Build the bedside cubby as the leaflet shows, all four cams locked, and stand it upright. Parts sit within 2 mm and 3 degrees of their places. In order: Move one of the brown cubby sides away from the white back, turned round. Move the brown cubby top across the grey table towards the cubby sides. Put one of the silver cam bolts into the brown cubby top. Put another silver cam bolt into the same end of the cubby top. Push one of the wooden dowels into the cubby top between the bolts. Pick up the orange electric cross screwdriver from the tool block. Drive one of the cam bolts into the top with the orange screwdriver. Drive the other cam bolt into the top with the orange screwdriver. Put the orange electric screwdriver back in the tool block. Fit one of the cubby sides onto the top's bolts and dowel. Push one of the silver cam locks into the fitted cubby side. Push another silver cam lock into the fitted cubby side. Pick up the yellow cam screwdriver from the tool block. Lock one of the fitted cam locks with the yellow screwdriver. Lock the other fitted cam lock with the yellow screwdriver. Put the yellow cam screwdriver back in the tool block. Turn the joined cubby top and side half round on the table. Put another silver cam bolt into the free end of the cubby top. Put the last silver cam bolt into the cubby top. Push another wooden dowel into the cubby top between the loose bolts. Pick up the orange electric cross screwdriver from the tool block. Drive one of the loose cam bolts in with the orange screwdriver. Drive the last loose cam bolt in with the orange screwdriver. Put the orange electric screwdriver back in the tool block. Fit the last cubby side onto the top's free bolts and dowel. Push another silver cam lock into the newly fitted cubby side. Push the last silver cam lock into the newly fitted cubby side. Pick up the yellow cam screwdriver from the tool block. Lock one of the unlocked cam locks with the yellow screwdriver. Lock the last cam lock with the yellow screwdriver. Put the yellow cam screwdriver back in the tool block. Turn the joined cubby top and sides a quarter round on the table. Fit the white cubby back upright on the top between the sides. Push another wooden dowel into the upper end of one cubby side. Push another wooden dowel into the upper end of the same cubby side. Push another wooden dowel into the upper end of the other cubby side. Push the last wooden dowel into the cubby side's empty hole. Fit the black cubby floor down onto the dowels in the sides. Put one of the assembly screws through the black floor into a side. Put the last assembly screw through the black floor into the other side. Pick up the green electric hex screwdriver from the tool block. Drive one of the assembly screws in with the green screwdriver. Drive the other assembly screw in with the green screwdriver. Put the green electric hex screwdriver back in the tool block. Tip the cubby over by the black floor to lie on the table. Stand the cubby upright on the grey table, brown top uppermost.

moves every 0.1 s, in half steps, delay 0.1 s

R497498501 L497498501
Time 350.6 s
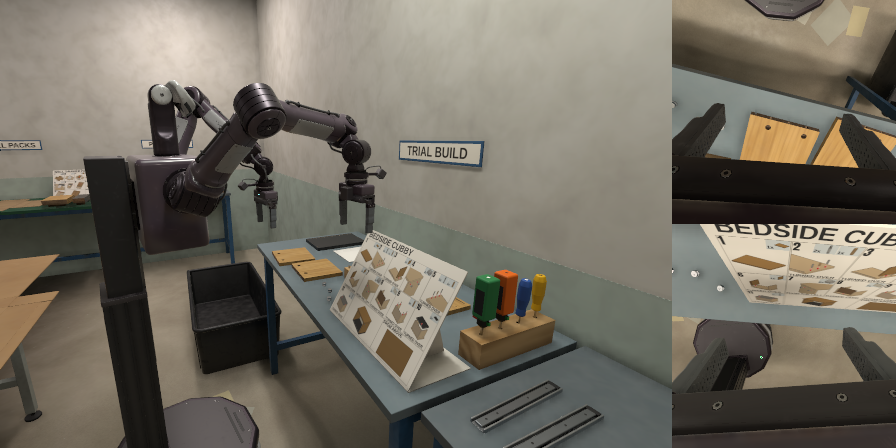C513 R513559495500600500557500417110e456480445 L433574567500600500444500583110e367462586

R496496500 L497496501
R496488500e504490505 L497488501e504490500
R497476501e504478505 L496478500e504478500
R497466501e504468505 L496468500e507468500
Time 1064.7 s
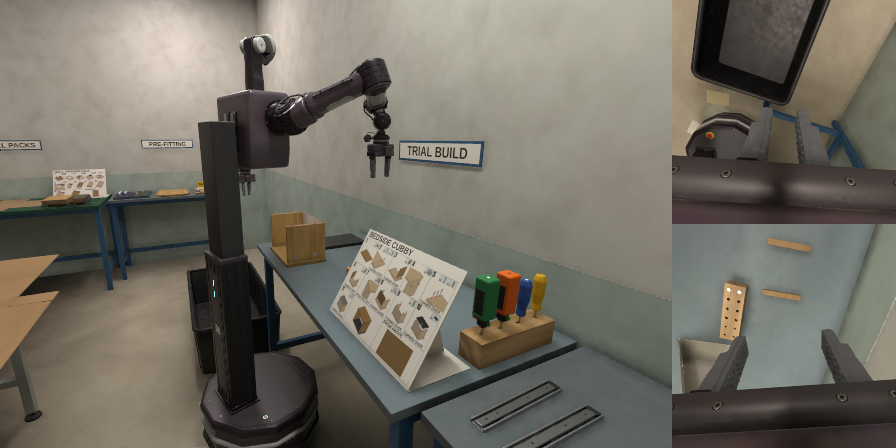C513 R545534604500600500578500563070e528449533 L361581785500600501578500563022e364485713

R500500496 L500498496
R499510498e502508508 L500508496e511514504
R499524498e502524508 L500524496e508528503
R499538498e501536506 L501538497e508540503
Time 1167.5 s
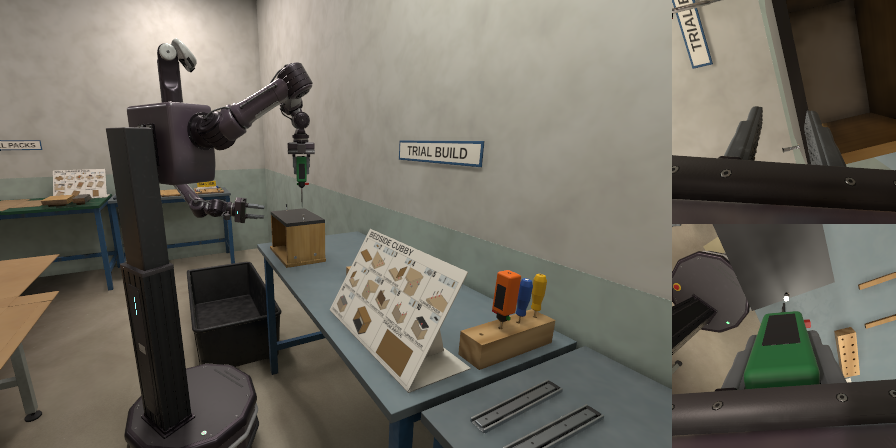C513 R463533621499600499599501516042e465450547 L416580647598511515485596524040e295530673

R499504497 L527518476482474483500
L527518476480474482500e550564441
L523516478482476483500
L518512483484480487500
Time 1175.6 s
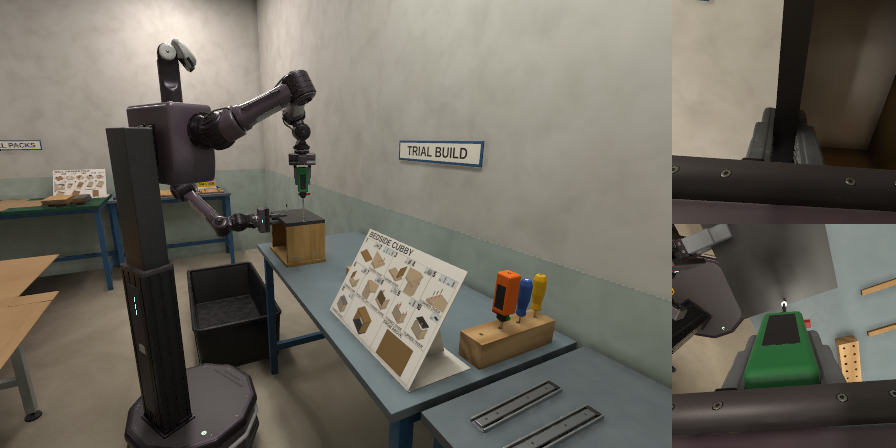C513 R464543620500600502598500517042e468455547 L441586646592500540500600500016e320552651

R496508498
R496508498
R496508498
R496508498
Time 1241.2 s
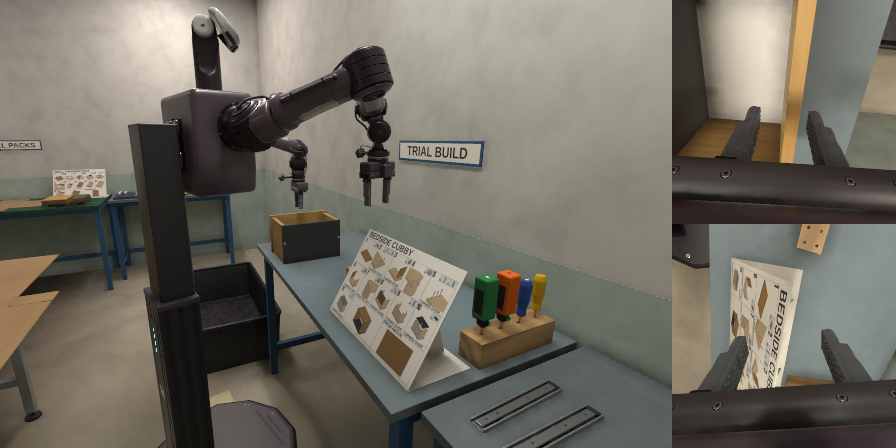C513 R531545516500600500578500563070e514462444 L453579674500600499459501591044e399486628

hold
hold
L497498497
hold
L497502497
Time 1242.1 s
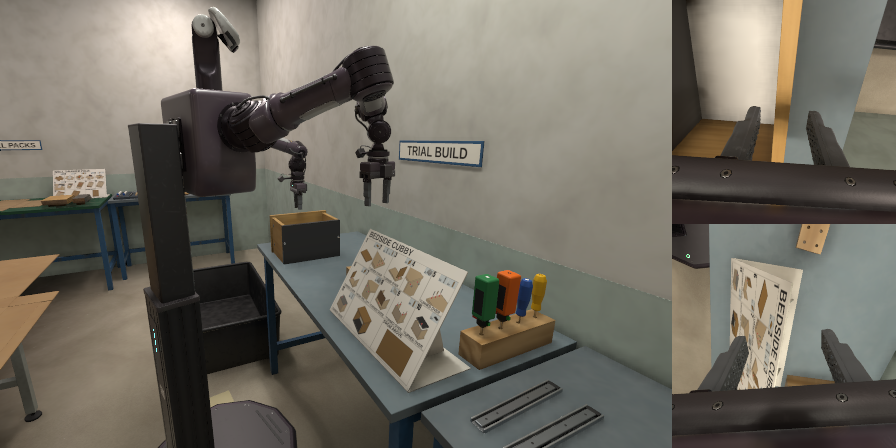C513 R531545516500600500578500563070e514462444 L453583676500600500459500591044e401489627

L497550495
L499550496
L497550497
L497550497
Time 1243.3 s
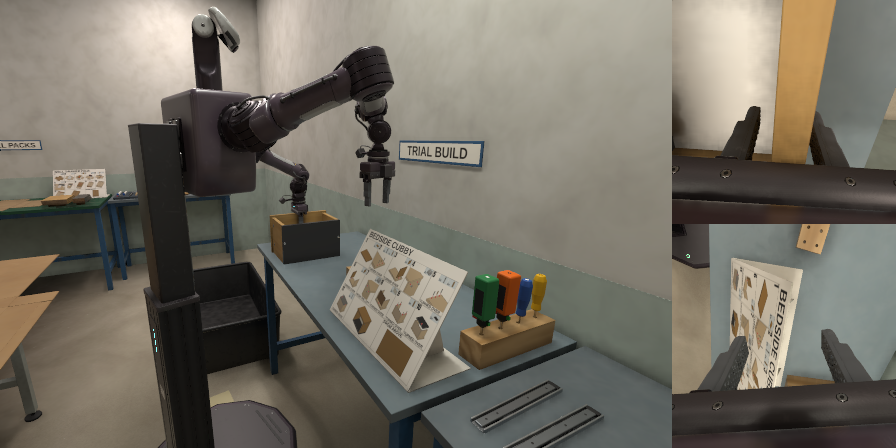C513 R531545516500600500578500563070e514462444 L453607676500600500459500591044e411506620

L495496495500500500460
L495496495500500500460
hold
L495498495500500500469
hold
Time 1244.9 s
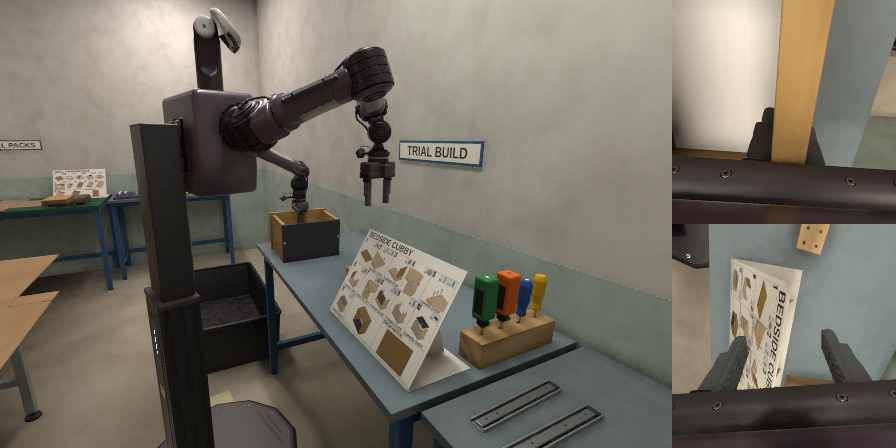C513 R531545516500600500577500563070e514462444 L453603677497600506459494591016e407501624

hold
hold
hold
hold
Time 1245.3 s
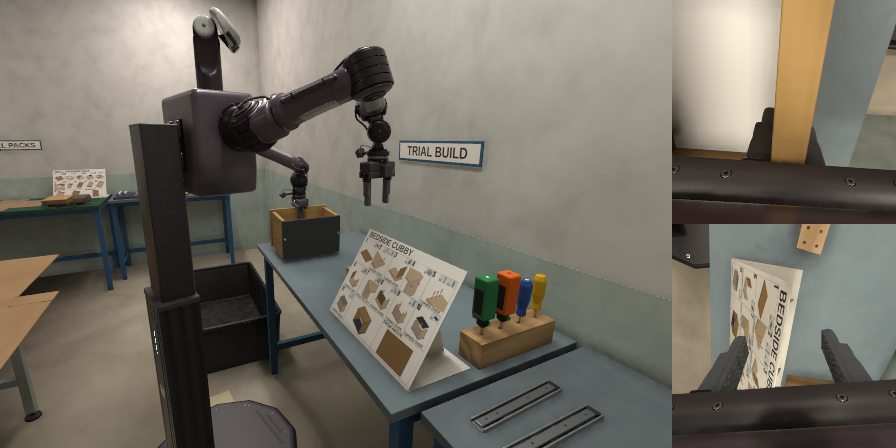C513 R531545516500600500578500563070e514462444 L453600677498600505459495591016e405499625

L493482486487500493500
L493482486485500492500
L493482486485500494500
L494484484
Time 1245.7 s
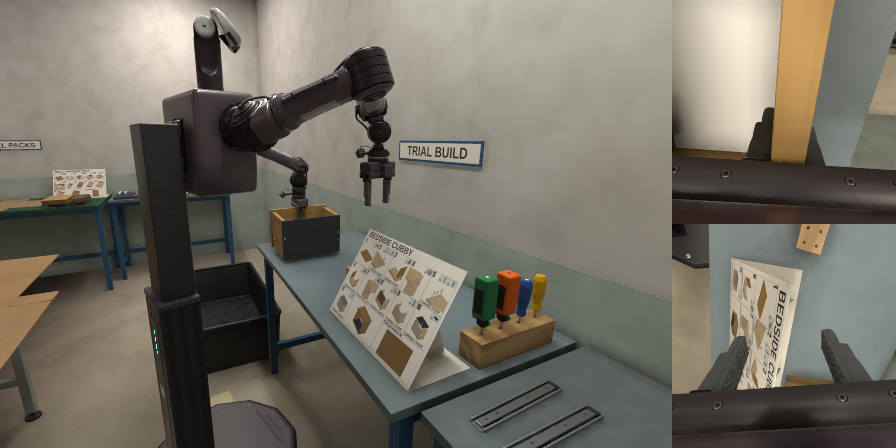C513 R531545516500600500577500563070e514462444 L453600677499600503459497591016e405499625

hold
hold
L492484484487500495500
hold
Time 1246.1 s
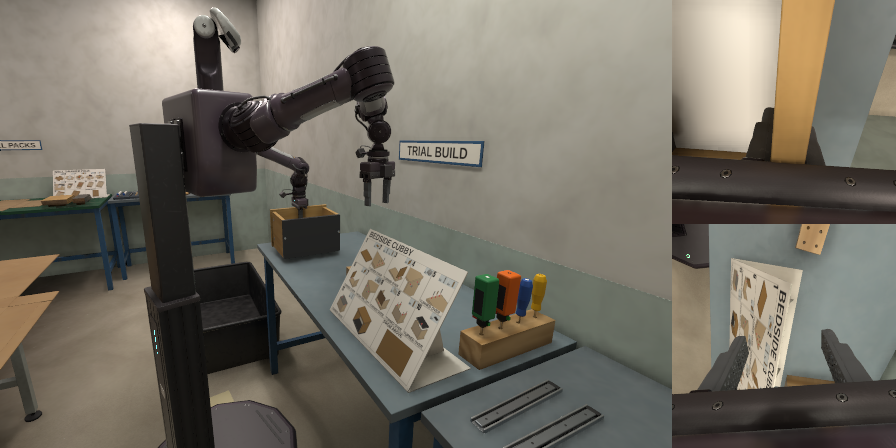C513 R531545516500600500578500563070e514462444 L454600677499600502459498591016e406500624

L492484484489500495500
hold
hold
L492472484495502495500e485484509
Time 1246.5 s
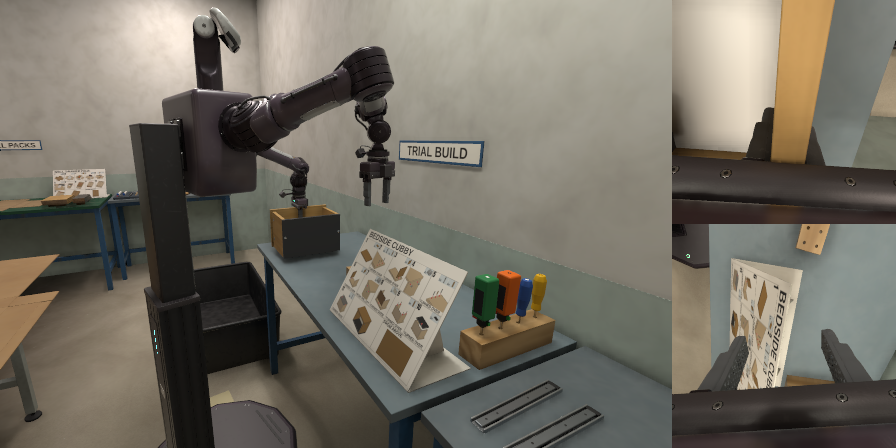C513 R531545516500600500577500563070e514462444 L454600677500600501459499591016e407500624

Re505498512 L491460485501504496500e464468520
L491444487505508495500e460462519
Re503498511 L492434490509512496500e466462514
L497428495514512495500e464456512
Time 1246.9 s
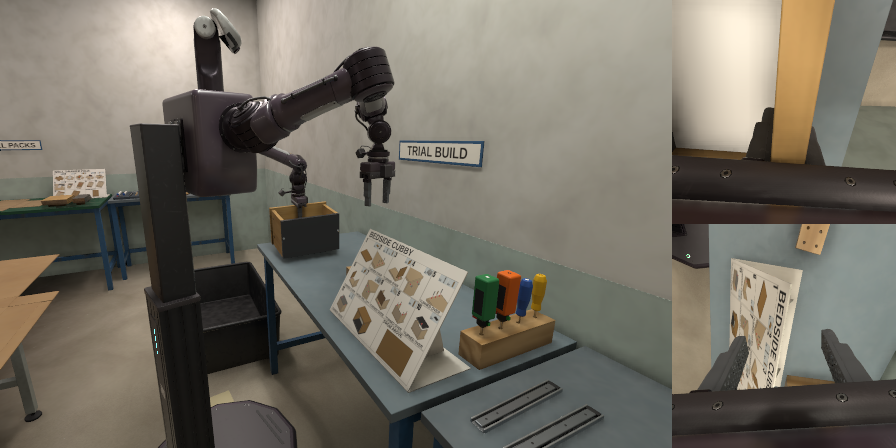C513 R531545516500600500578500563070e514462444 L453596677500599510462490592016e398494628

Re503498511 L499428496515510496500e476466506
L501428496515508497500e476468504
L503430495515508496500
L501432496517510496500
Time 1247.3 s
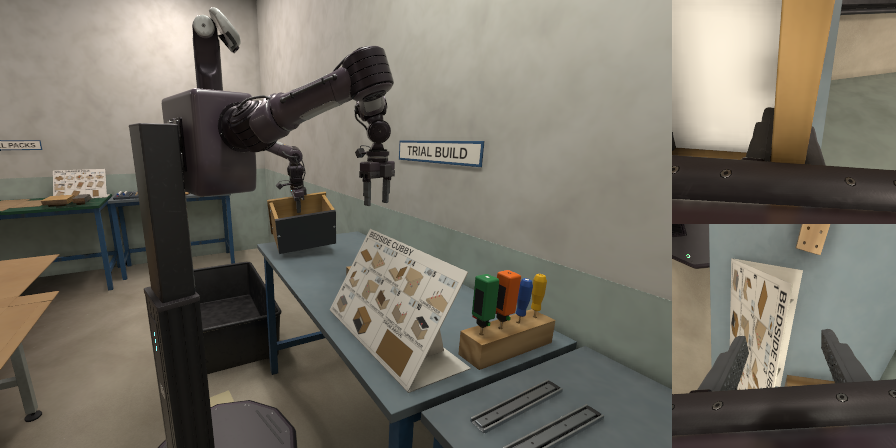C513 R531545516500600500577500563070e514462444 L453583678501595530471472591016e389485630

L499434496517510498500
L501438496517510498500
L505444495517510496500
L506450493519508496500
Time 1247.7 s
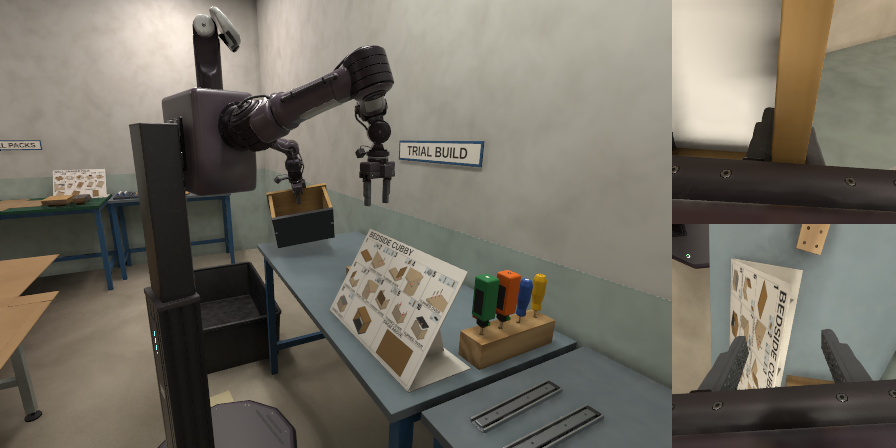C513 R531545516500600500577500563070e514462444 L453572679504587548479454586016e383480631

Re504498509 L508458492519508496500e515488497
Re503498511 L508468492519510496500e519494496
Re501498513 L508474492521512497500e513510499
Re501498513 L509480490521512499500e512522503
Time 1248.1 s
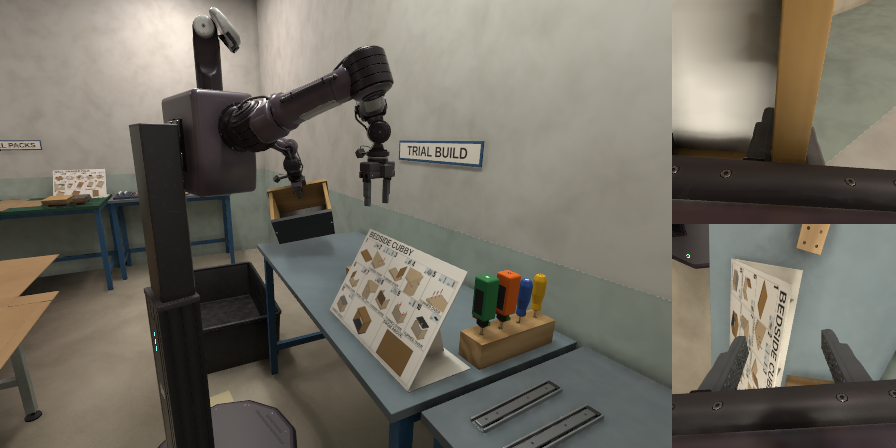C513 R531545516500600500577500563070e514462444 L455566680509575565484437576016e382477631

L509482490519510498500
L509482488521510497500
L509482488523510497500
Re503498513 L511484488523510499500e544500496
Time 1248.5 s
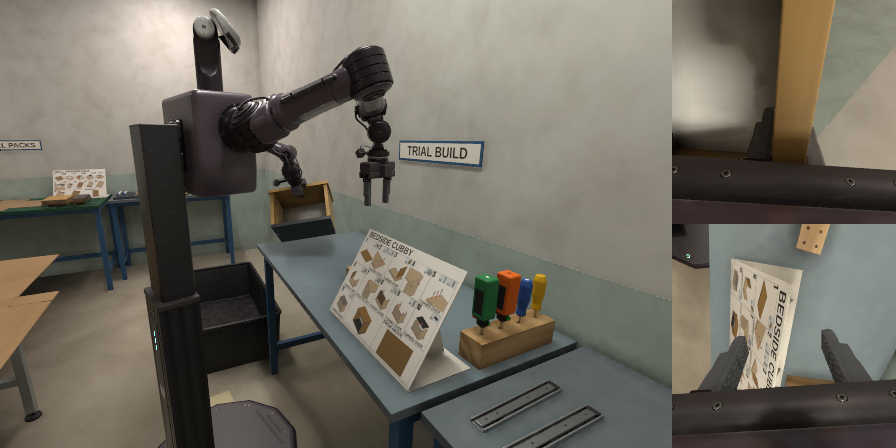C513 R531545516500600500578500563070e514462444 L457564679515561578490422562016e381480631

L511484490523508499500
L513480491525510498500
L509482488525510498500
L508484485525510500500
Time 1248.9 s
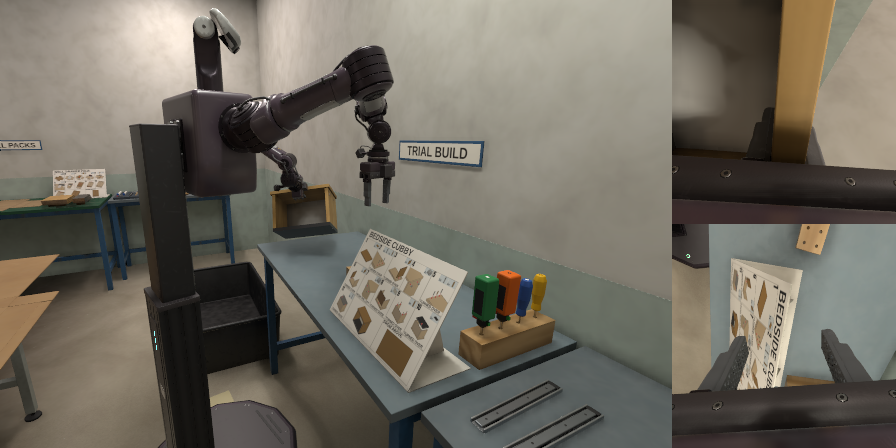C513 R531545516500600500578500563070e514462444 L461563679522544587495411546016e387479630

Re505498512 L508486483527510498500e558514489
Re503498513 L511494474527508498500e565528487
Re505498512 L513504462527510500500e554546489
L509520445523510499500e544562488
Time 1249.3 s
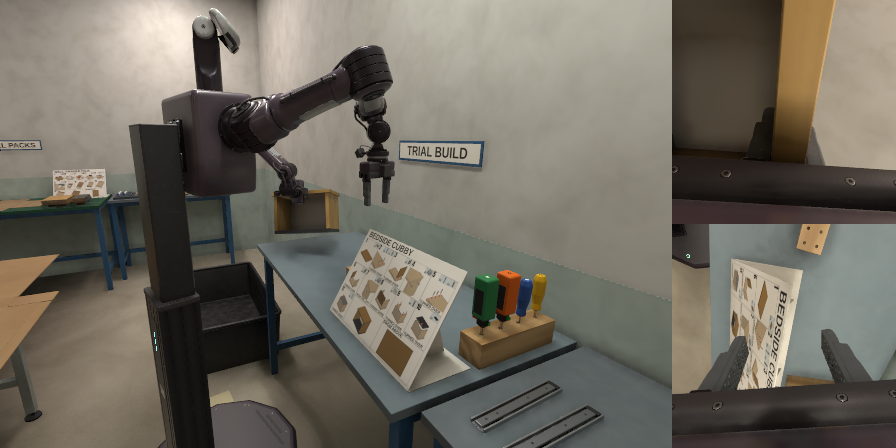C513 R531545516500600500577500563070e514462444 L463563676527525593497404527016e396481629

Re508500508 L506530434521510499500e538572487
L505536427519508498500e531572483
L504532431517506498500e529566480
L502532441511504498500e521556482
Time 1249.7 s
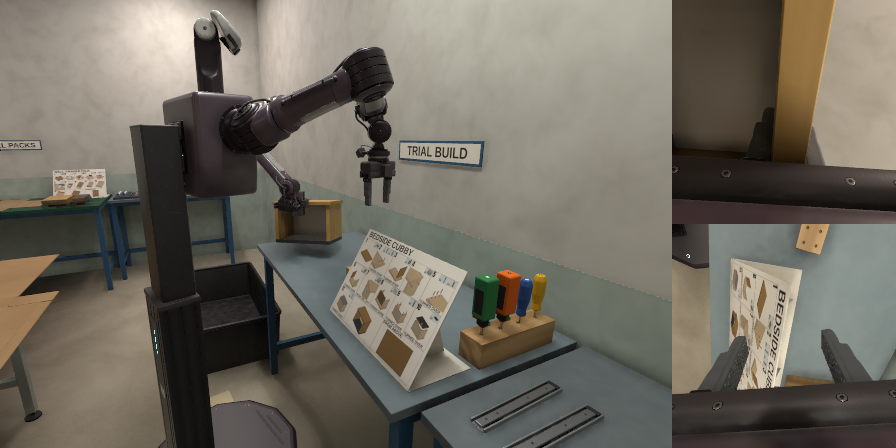C513 R531545516500600500577500563070e513462444 L466572663533511594499401512016e403495626

L500516457509502498500e515536487
Re504504509 L499498477509502498500e513518491
Le512506495
Le509502496
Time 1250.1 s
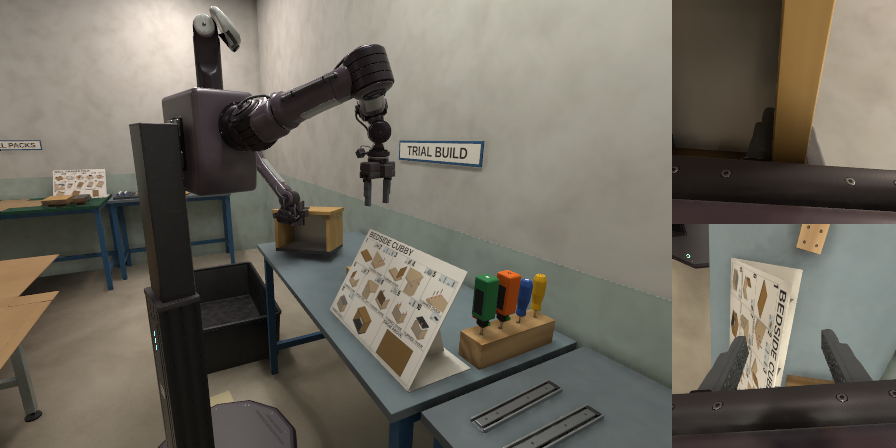C513 R531545516500600500577500563070e514462444 L466579654535508593499400509016e405504624

Le509502496
hold
hold
hold
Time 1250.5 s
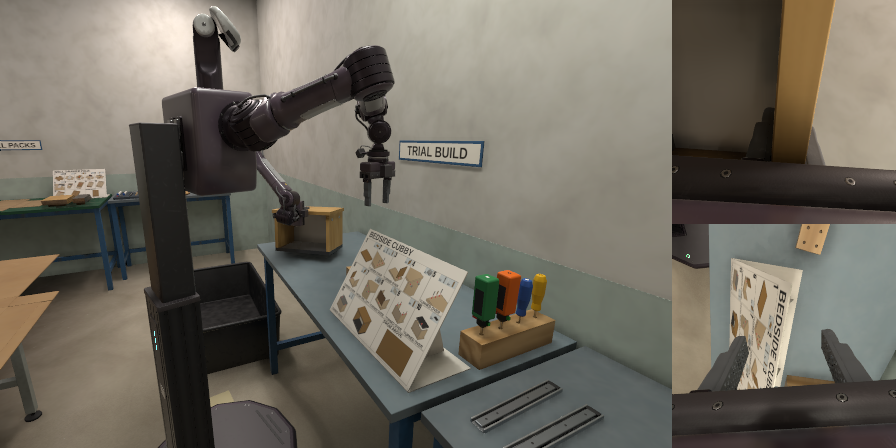C513 R531545516500600500578500563070e514462444 L466579654536508593500400509016e405503624

hold
L500498498513500497500
L504508501521500497500
L502512500519500498500
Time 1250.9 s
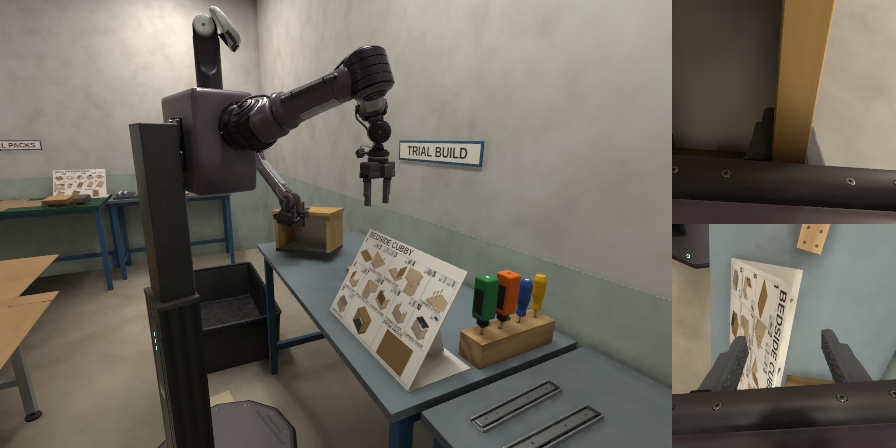C513 R531545516500600500578500563070e514462444 L467580655536504593499400505016e406505623

L500508498513500499500
L499502496
L497496495505500497500
L495492495503500497500
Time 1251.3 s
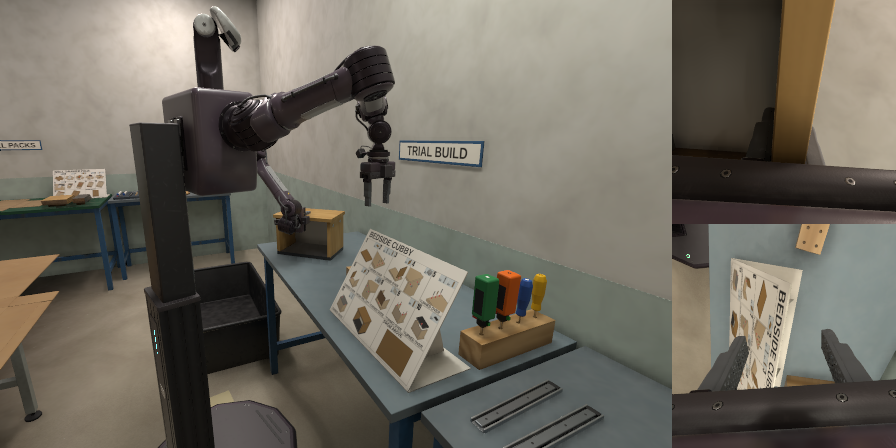C513 R531545516500600500577500563070e514462444 L467584655536500593500400500016e410509620

L495490495502500499500
L495490497502500499500
L497492497501500496500
L497494495505500497500
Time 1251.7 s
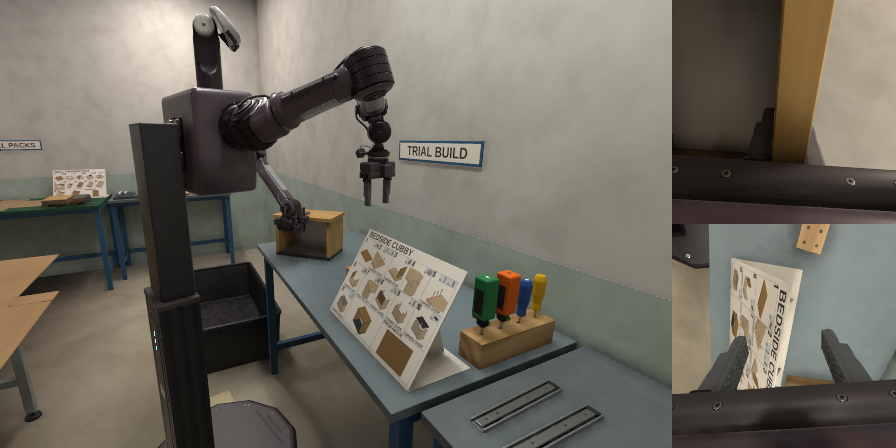C513 R531545516500600500578500563070e514462444 L467585655536503593500400503016e409509620

L497494495503500497500
L495494497499500496500
L495494497497500497500
L495496495495500497500
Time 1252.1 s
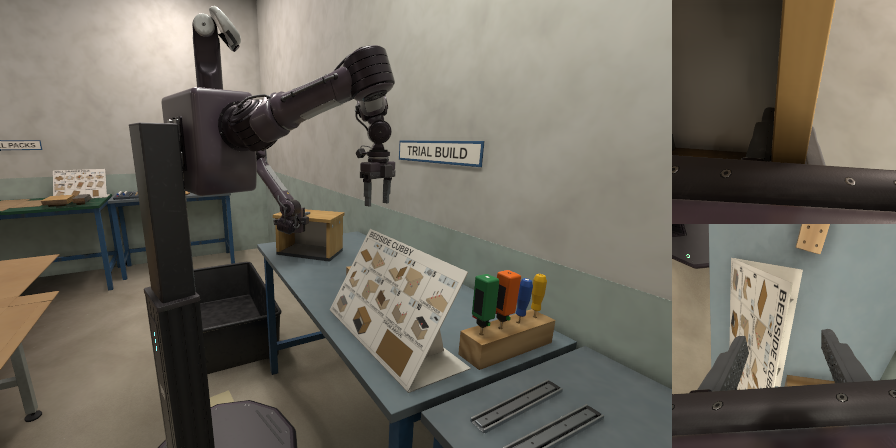C513 R531545516500600500578500563070e514462444 L467585655536503593501400502016e410509620

L495498495
L495500495492498498500
L495500495488498497500
hold
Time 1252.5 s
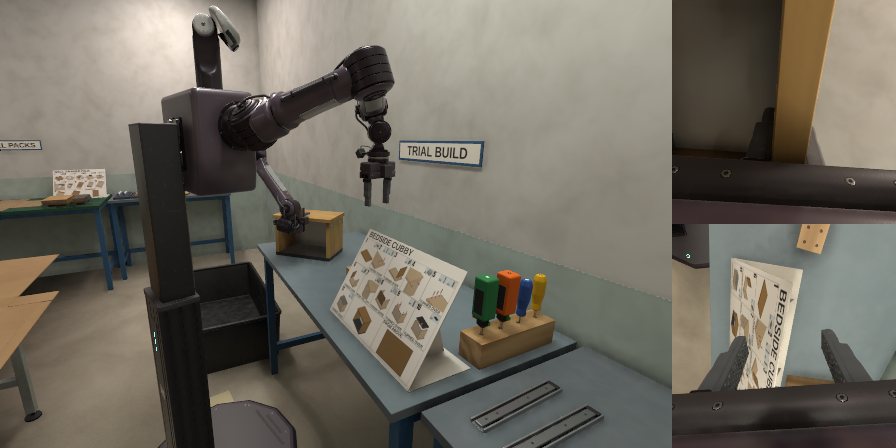C513 R531545516500600500578500563070e514462444 L467585654536503593501400502016e410509620

hold
hold
L495506495496498501528
hold
L496504499
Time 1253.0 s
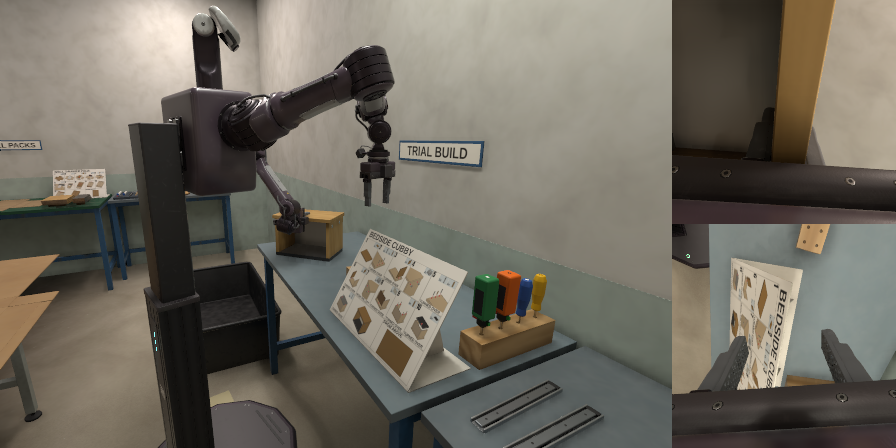C513 R531545516500600500577500563070e514462444 L467585654536502593500400502016e410509620

hold
hold
hold
L496500501
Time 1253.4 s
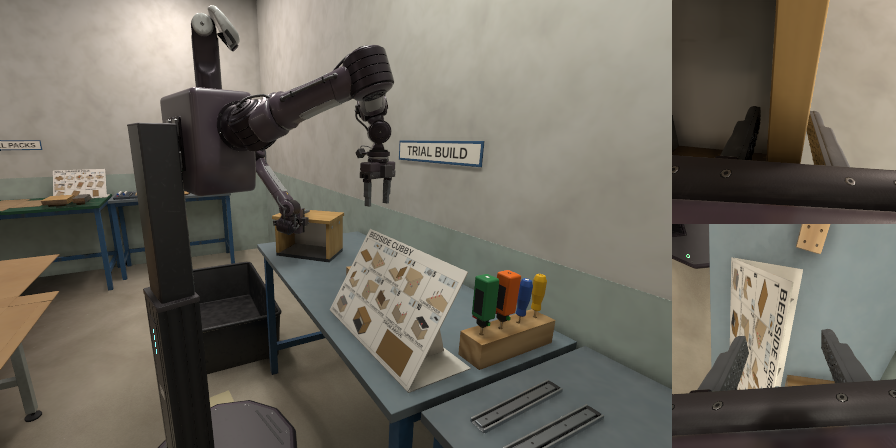C513 R531545515500600500578500563070e514462445 L466586653536503593501400503044e410509620

L492498490
L487498476
L481502460500500502500
L477500449
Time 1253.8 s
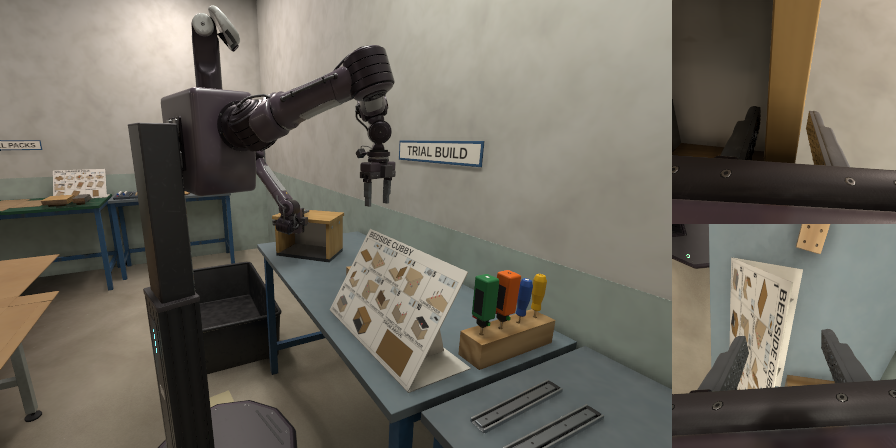C513 R531545515500600500578500563070e514462445 L466586651536504593501400504044e408510620

L474500444
L476500445
L478500445
L478498447
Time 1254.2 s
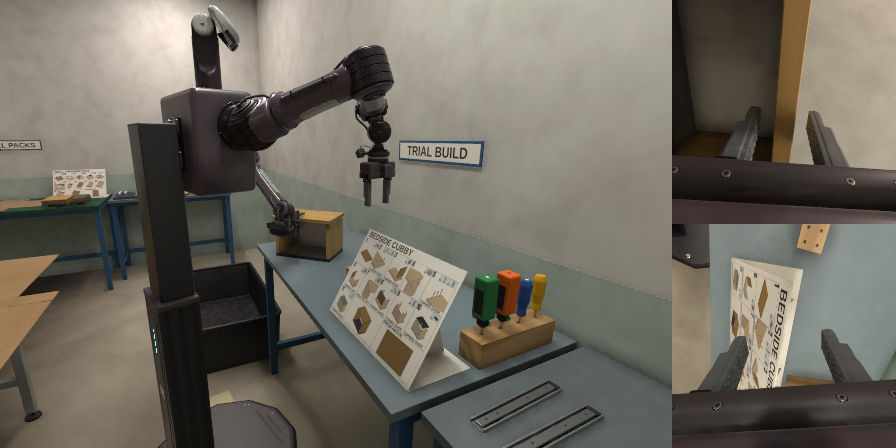C513 R531545515500600500578500563070e514462445 L461586640536505593502400504044e402516621

L481498458
L487498470
L492500484
hold
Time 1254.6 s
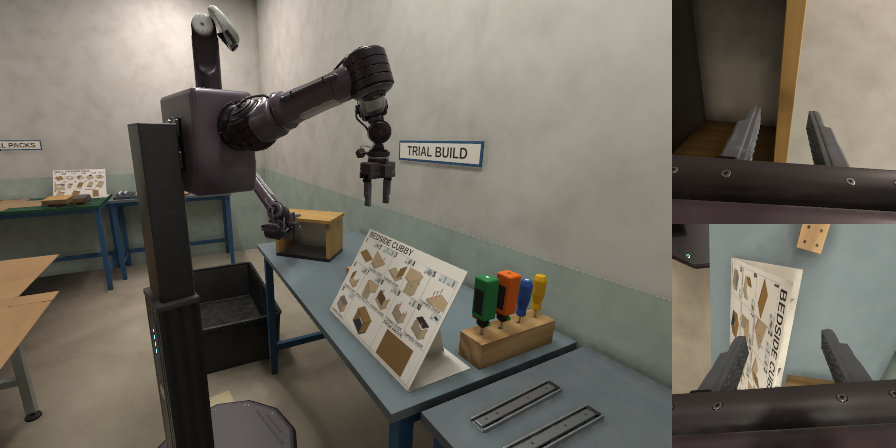C513 R531545515500600500578500563070e514462445 L458586630536505593502400504044e398520620

L498498500
hold
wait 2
Re499508506 L496492501493502504536e486498513
L494486501487504509500e474486521
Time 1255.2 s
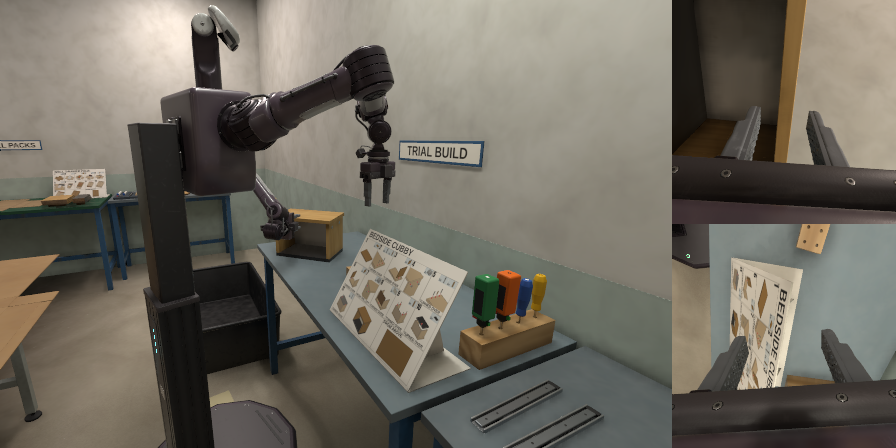C513 R531545515500600500578500563070e514462445 L457586630536505593502400504044e398520620

L489478502480506514500
L487472503475508517500
L485470503475508519500
L485468501473508518500
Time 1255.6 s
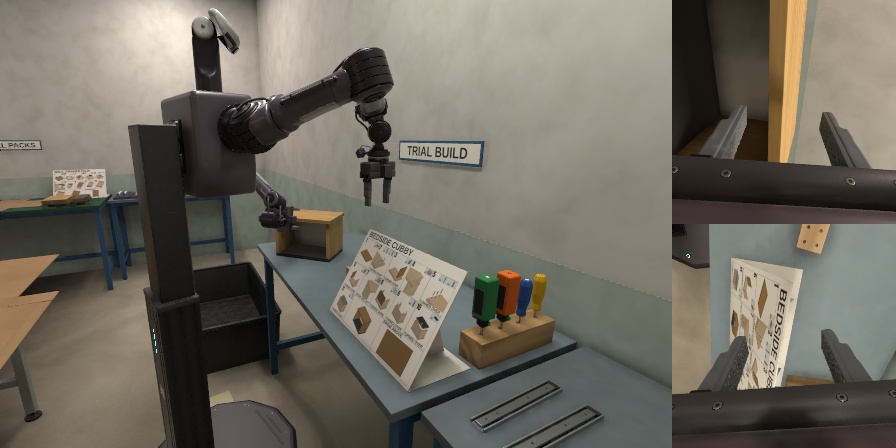C513 R531545515500600500578500563070e514463445 L456582630539522590512402518077e390514626

L485470501473508518500
L485470501473508518500
L486470499472508520500
L486468497472510520500
